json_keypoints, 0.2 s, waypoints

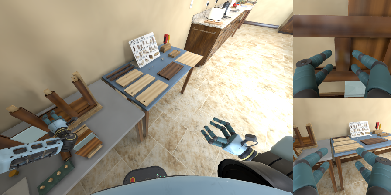R 271 -340 1020, 89 44 -9, 44 -90 -7, 60, tips 19 -38 131, 19 38 131, -19 38 131, -19 -38 131. L 493 490 944, 76 65 -4, -3 -3 -100, 43, tips 19 29 131, 19 -30 131, -19 -30 131, -19 29 131. Base. Camera 128 -12 1463, 63 -10 -77, -16 -99 0
{"right": {"points": [164.4, -393.2, 1031.1, 253.9, -304.2, 1022.5, 288.9, -375.8, 1017.1], "thumb": [19.0, -38.1, 130.7], "index": [18.6, 38.0, 130.9], "middle": [-18.6, 38.4, 131.1], "ring": [-18.6, -38.1, 130.9]}, "left": {"points": [402.1, 412.2, 949.2, 492.4, 489.1, 912.9, 494.4, 490.7, 975.8], "thumb": [18.6, 29.3, 130.5], "index": [18.6, -29.9, 130.9], "middle": [-18.6, -29.7, 130.7], "ring": [-18.6, 29.4, 130.8]}, "base": [0.0, 0.0, 0.000]}

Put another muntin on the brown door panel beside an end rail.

{"right": {"points": [164.5, -393.0, 1031.1, 253.8, -303.7, 1022.7, 289.1, -375.7, 1017.2], "thumb": [18.9, -38.7, 131.4], "index": [18.6, 38.1, 130.9], "middle": [-18.6, 39.1, 131.0], "ring": [-18.6, -38.8, 130.8]}, "left": {"points": [397.6, 409.0, 949.6, 487.7, 485.7, 905.4, 490.1, 487.7, 984.1], "thumb": [18.6, 42.3, 130.5], "index": [18.6, -41.9, 131.0], "middle": [-18.6, -41.7, 130.7], "ring": [-18.6, 41.4, 130.8]}, "base": [0.1, 0.1, 0.000]}
